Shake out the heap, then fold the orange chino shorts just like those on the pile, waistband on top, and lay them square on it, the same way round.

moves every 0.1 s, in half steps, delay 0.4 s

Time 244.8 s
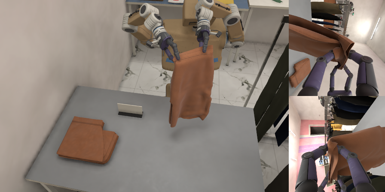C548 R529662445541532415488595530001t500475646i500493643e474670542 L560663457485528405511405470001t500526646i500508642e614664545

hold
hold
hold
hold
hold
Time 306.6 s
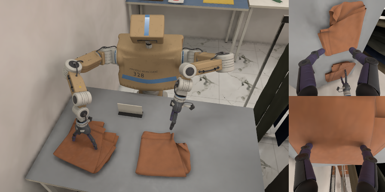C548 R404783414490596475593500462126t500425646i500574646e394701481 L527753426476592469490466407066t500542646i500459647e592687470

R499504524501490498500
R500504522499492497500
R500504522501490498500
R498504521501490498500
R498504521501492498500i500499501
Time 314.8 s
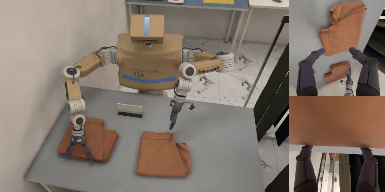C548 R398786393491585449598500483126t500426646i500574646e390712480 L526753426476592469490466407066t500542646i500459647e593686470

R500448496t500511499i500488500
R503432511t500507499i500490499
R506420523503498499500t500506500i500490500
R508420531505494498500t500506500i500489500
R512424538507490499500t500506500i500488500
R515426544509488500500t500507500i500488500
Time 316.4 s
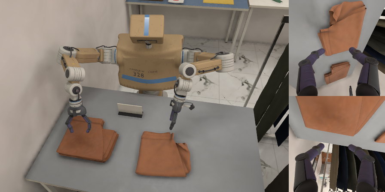C548 R407747415499591458600501500065t500457646i500539647e388686495 L526753426476592469490466407066t500542646i500459647e592686470

R514490530
hold
hold
R501498503
R503498504 Lt500499500i500501500
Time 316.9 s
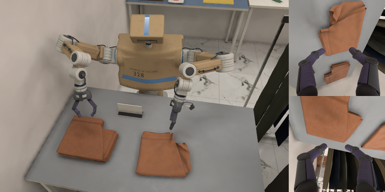C548 R414738433502594465600501508054t500463645i500533646e387676506 L526753426476592469490466407066t500542646i500459647e592686470

R515498501501494503500 L500498504502500501500t500494499i500508499
R531498500502486505500 L497498505t500499500i500501500
R550500499503478506500 L496500507504502502500t500493499i500511499
R562504498503472508500 L494500508505502503500t500501500i500498500
R572508497503468508500 L493502510507502504500
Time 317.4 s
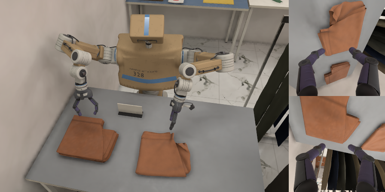C548 R415738434503594466600500509061t500461646i500539647e387676506 L526753426476592469490466407066t500542646i500459647e592686470

R573512498503466511500 L493504510507502504500i500495501
R575516498503466511500 L493506510507502504500
R578520498503464511500 L493510510507502504500
R575524498504464509500e554500470 L493512510507502504500
R571526498504464509500e555502472 L494512508507504504500
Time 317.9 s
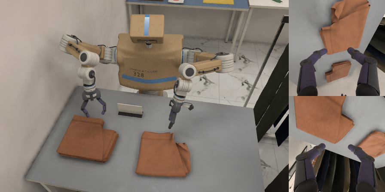C548 R427739433504595468596506528062t500460646i500539647e394674501 L525754427474593473489469405057t500538646i500464646e592687469

R572528499504464509500 L495512506507504504500
R571528498502464510500 L497514505508502502500
R571532498502464510500 L497516505508502502500
R568534499503464508500 L497518505507502504500
R567534501505466507500 L498518504507502504500
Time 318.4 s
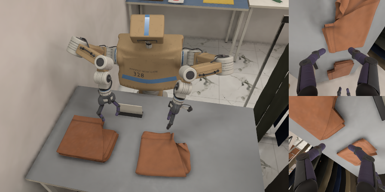C548 R446745432503596473581513557062t500460646i500539647e408673494 L523757429470593479488475404061t500539646i500461647e592690468

R565536500504466505500 L499520502509502505500
R564542499505466498500 L499524502512502504500
R561548500507466490500 L499532502513502505500
R558556501508466488500 L499540502513500505500
R558560501508466488500 L500546500513500505500
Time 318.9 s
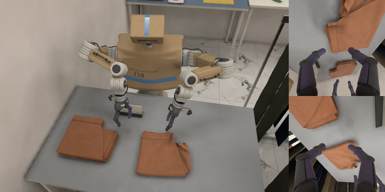C548 R464754432503597478558516580062t500460646i500539647e423676487 L522762430468594487487481403061t500539646i500461647e592693466

R555562502508468488500 L500546500513500505500
R549560501506470488500 L500544500512500504500
R538550501505476491500 L499536502507500504500
R529538501504482493500 L499528502505500503500
R514518503502490496500 L501514503
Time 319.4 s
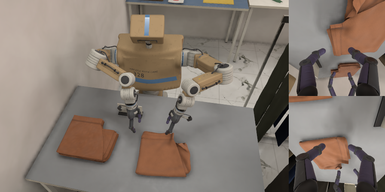C548 R480768431513598487532508594062t500460646i500539647e431685479 L522771430464593497486492401061t500539646i500461647e593700463

hold
L498498504500500500500
hold
hold
hold
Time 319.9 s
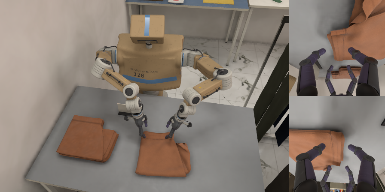C548 R490780431522598495514502599062t500460646i500539647e436695475 L522780429461592504486499401061t500539646i500461647e592706461

R496498503
R495498502
hold
hold
hold
R501516507 L495512506
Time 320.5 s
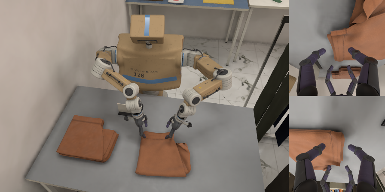C548 R490780431522597495514502599062t500460646i500539647e436695475 L522780430461592505486499401061t500539646i500461647e592706461

R502536510e504518493 L491530509
R500544509 L492540507
R499540506 L498538504
R498532504 L504532502500500500500
R498526504 L505526503
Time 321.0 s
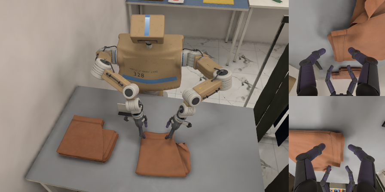C548 R490782432522597495514502599062t500460646i500539647e436695474 L522782430461592504486499401061t500539646i500461647e592707460

R497518501 L504518502
R499514502 L503512504
R499508502 L501508503
R498506504 L501506503
Rt500500501 Lt500500501
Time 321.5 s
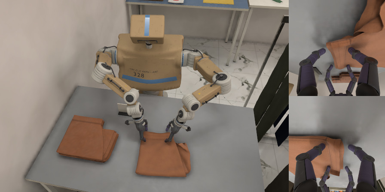C548 R490791432522598495514502599062t500460646i500539647e436700472 L522791430461592505486499401061t500539646i500461647e592712459

hold
hold
R496504503503500499500t500505500i500495500 L499504502504500497500t500495501i500505500
R496506503504500500500 L499506502505500498500t500495500
Rt500505500 L498506504t500495500i500505500
Rt500505500i500495500 Lt500495500i500505500
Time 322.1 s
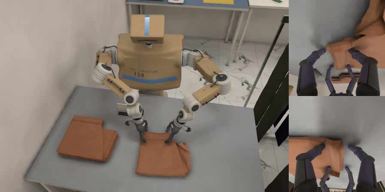C548 R490793432522597494514503599062t500460646i500539646e436702472 L522793430461592504486498401061t500539646i500461647e593714459

R499506506i500495500 Lt500495500i500505500
Rt500505500i500495500 Li500506500
R499504506i500495500 Lt500495500i500506500
Rt500500501i500495500 L500504504t500495500i500506500
Rt500499500i500495500 Li500506500
